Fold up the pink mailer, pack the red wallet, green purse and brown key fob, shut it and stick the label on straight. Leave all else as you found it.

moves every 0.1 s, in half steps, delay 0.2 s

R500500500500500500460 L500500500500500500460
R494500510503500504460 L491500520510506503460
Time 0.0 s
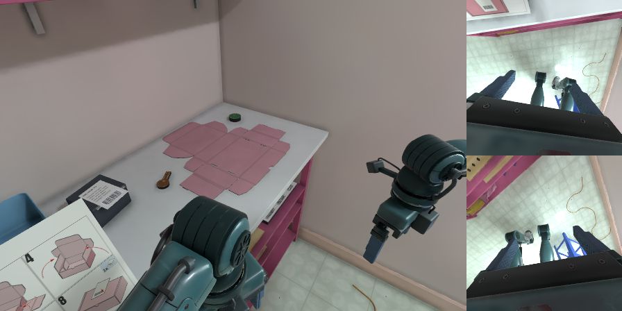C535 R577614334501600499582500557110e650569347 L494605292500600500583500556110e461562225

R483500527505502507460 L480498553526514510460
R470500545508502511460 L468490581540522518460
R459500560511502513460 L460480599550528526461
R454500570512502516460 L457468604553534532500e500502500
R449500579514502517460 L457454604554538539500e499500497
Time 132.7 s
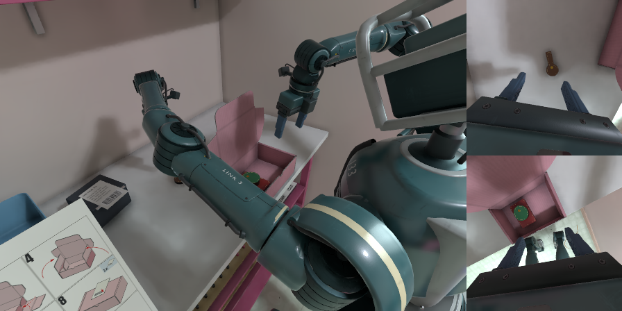C535 R537593414489598513577500564080e612534435 L445612422507599507574500432072e473564350

B499500500
B492502498
B482504496
B477505496
B483503497
hold
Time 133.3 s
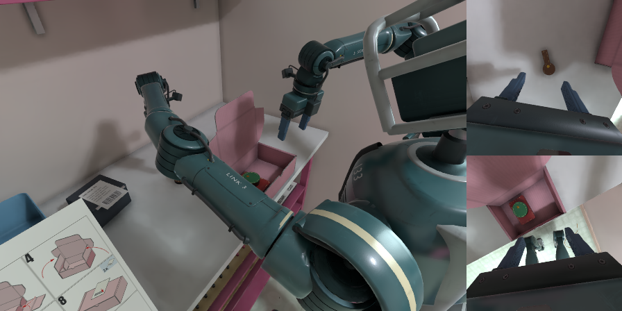C535 R540593410489598513578500563080e615534432 L448613419507599507573500432072e475564348

hold
hold
hold
hold
hold
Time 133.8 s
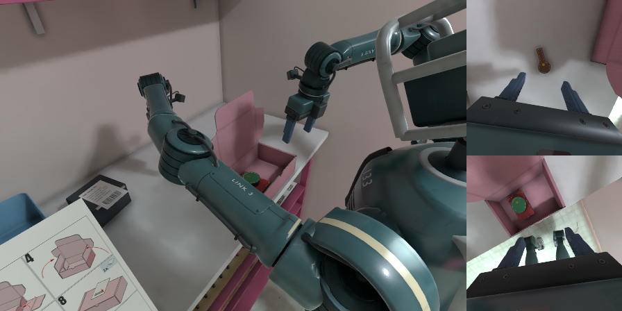C535 R542593407489598513578500563080e617534428 L450612417507599507573500431072e477564344

L500524500
L500548500
L500566500
L500570500
L502560501
L500542500
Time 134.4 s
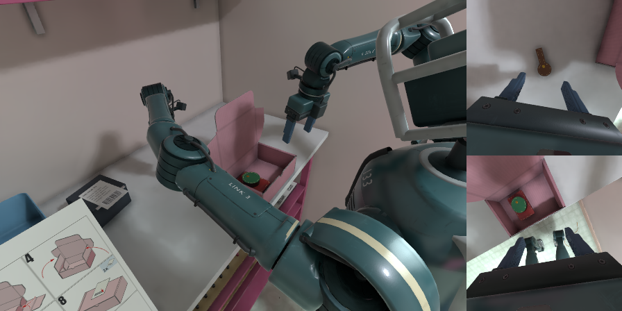C535 R542593407489598513578500563080e617534428 L450621417507599507573500431072e475567343

L500520500
L500506500
hold
hold
L500518500
L502534501500498500500
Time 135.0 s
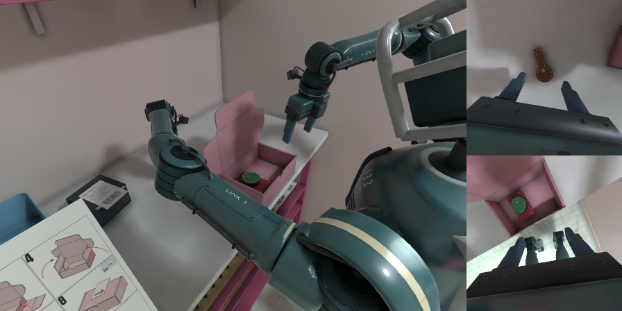C535 R542593407489598513578500563080e617534428 L450631417507599507573500431072e474572343

L503542499
L503540499
L500534500
L500528500500498500493
L500520500
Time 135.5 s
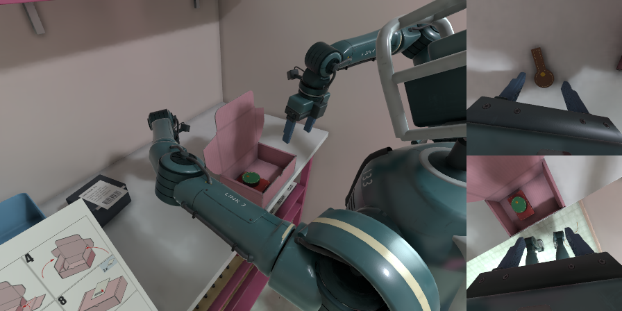C535 R542593407489598513578500563080e617534428 L451639417507599507573500432072e473576343

L500512500500500500493
hold
L498510503502500501493
hold
L496510502502500501493
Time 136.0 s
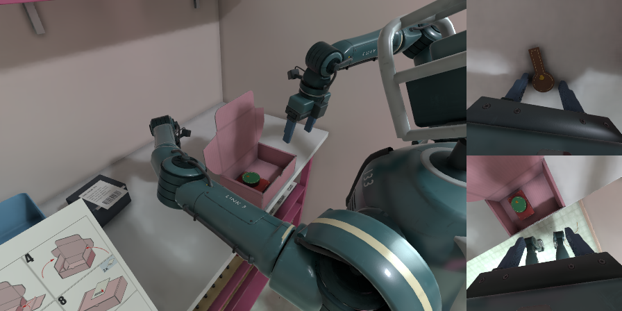C535 R542593407489598514578500563080e617534428 L451643416508599507574499432060e473578343

hold
L495510504502500501493
hold
L496510502502500501493
hold
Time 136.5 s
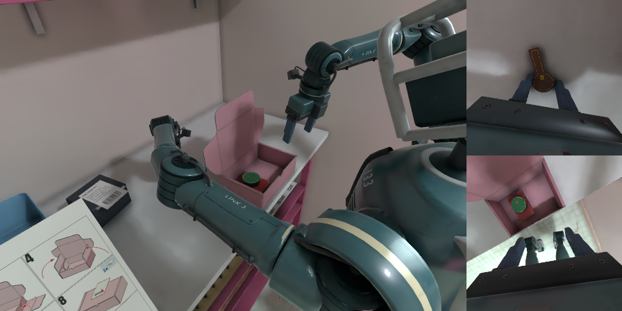C535 R542593407489598513578500563080e617534428 L451643416508599507574499432043e473578343

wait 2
L496510502502500501493
L496510502502500501504
L496508502
L496504502
L496496502
L499478502
L500458500
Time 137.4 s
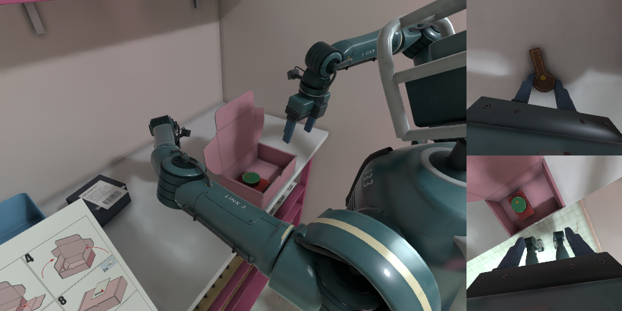C535 R542593407489598513578500563080e617534428 L451643417508599507574499432041e473578343

L503448499
L503448499
L500456500
L500470500
L500486500
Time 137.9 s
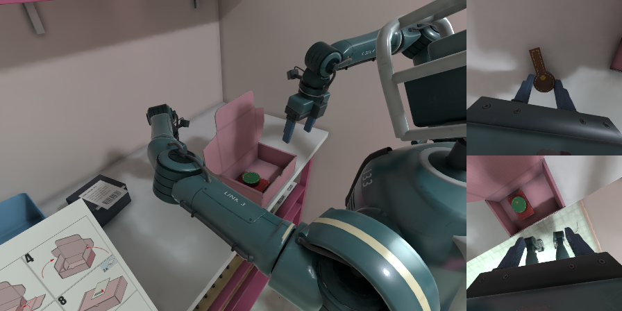C535 R542593407489598513578500563080e617534428 L451634417507599508574500432041e473572342

L500496500
hold
hold
hold
R498502521502500501493 L501498498499516502500
R497506544503500502500 L501494496501530503500
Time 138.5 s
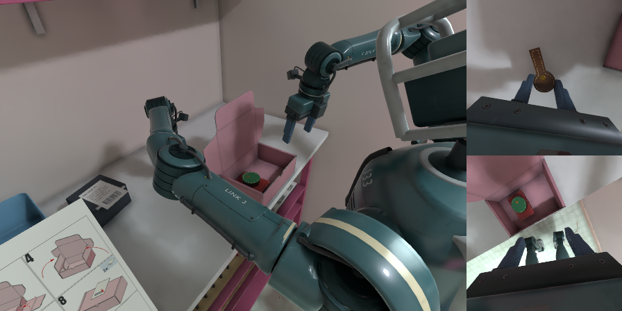C535 R542593407489598513578500563080e617534428 L451628417507599508574500432041e473570342

R497510565505502503500 L500488493502542504500
R494510580507502504493 L499482487501552506500
R494512592507502504500e519522515 L501478484501562506500
R493514597506500506495e517522514 L502474482501564503500
R491512600507500504500 L504470479501566503500
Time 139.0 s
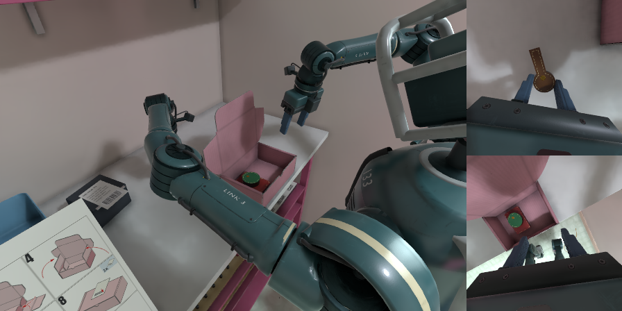C535 R541595423486598517578500562066e621538431 L451625415507600506544502410041e473569341

R493512601507502504500 L506470477501566506500
R494514599507502504500 L508468474501566506500
R494514599507502504500 L511466473502566504500
R494512599507502504500 L511464473501564503500
R492512598508500506500e494518508 L510464471501564503500
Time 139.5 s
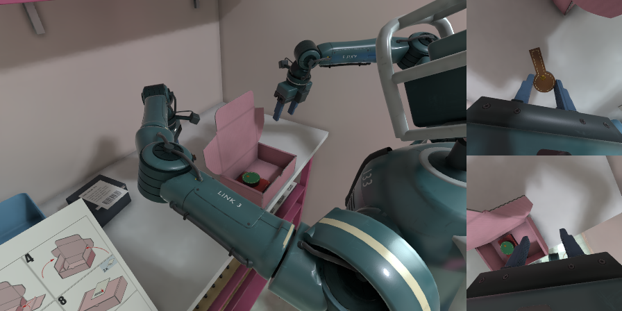C535 R539598448483596522579500561061e623545435 L452618409506600503489503401041e470565335

R493512594508500506500e490516508 L513462470502566504500
R493510587507502504500e486516507 L516460469502566504500
R493508568504502505500 L517462471501564503500
R496508550504500505500 L518462469501564503500e494478472
R497504527 L521460468501564503500
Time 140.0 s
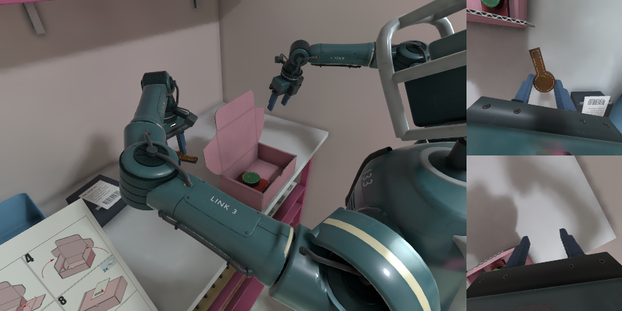C535 R537602476479594528580500560061e621550438 L456607401504600501429504430041e467560327

R499500509 L523460469501564503500
L524460471501566503500
L526460472501566503500
L531462472501564503500
L532464473501564503500
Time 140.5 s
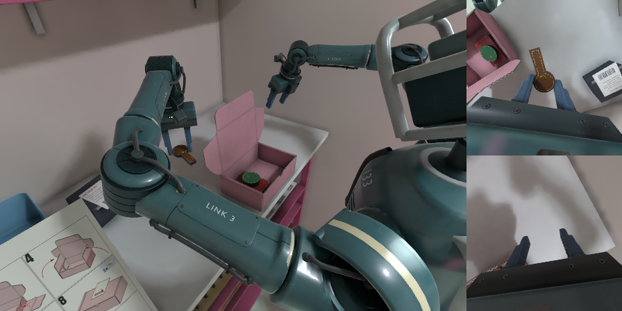C535 R537603481477593529580500561061e619552439 L462596392502600500401502485041e465555319

L533466476501564503500
L536468478499564504500
L541470482499566504500e504484491
L544472484501566503500e508474491
L548478489499564502500e512472493
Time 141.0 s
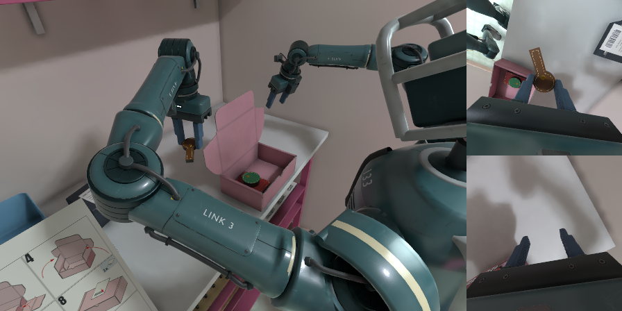C535 R537603481477593529580500561061e619552439 L471586386499600500411499545041e465552314

L549482494498564503500e511480502
L553488499499564504500
L557494504501564503500
L560504514499564504500
L564512523499562504500
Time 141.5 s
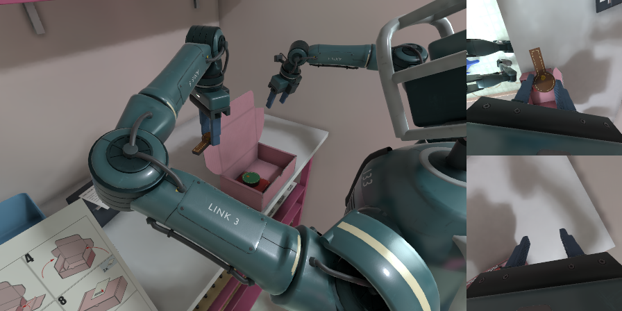C535 R537603481477593529580500561061e619552439 L483581384496600501448498585041e467547314

L567520530499558504500
L567528537499556504500
L565538546499552504500e526506555
L565546553499548502500e529510560
L562552558499542502500
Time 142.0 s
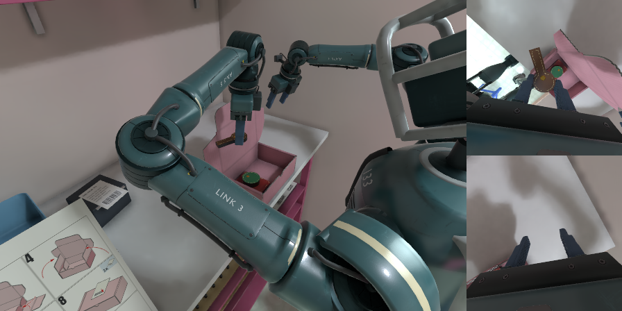C535 R537603481477593529580500561061e619552439 L503586392493600503509498600041e471548325

L560558562501538503500
L554562563501532503500
L549564564501528503500
L545568566501524503500
L540570565502520501500
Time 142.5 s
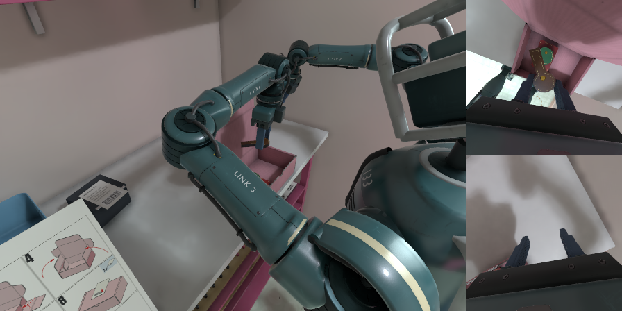C535 R537603481477593529580500560061e619552439 L518600407492600504542500591041e480553343

L532568560502514501500
L523566552502508501500
L511558531502504501500
L502552511
L499550502
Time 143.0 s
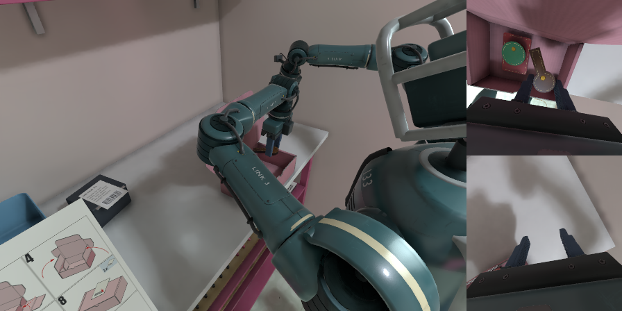C535 R537603481477593529580500561061e619552439 L528620424492600505557501582041e492563357

L498548499
L498548499
L500548500
L499542502
L500532500
